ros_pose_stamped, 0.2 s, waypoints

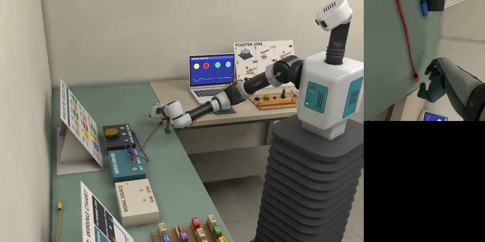R 245 -744 28, -64 -46 -62, 58 -81 0, 14, tips 17 27 107, 17 67 108, 7 44 74, -10 40 66, -21 39 60. Base. Camera 1383 713 977, -59 -67 -46, -76 65 4
pose: {position: {x: 0.2450, y: -0.7444, z: 0.0281}, orientation: {x: 0.857, y: 0.274, z: -0.416, w: 0.132}}
gripper: {position: 0.0136}
thumb: {thumb_x: 0.0172, thumb_y: 0.0270, thumb_z: 0.1065}
index: {index_x: 0.0173, index_y: 0.0672, index_z: 0.1076}
middle: {middle_x: 0.0066, middle_y: 0.0439, middle_z: 0.0737}
ring: {ring_x: -0.0096, ring_y: 0.0402, ring_z: 0.0655}
little: {little_x: -0.0210, little_y: 0.0392, little_z: 0.0598}
base: {forward: 0.0000, left: 0.0000, turn_left: 0.000}

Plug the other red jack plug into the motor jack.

pose: {position: {x: 0.2451, y: -0.7439, z: 0.0281}, orientation: {x: 0.857, y: 0.275, z: -0.416, w: 0.132}}
gripper: {position: 0.0140}
thumb: {thumb_x: 0.0174, thumb_y: 0.0269, thumb_z: 0.1067}
index: {index_x: 0.0170, index_y: 0.0678, index_z: 0.1080}
middle: {middle_x: 0.0066, middle_y: 0.0438, middle_z: 0.0732}
ring: {ring_x: -0.0097, ring_y: 0.0403, ring_z: 0.0657}
little: {little_x: -0.0207, little_y: 0.0392, little_z: 0.0598}
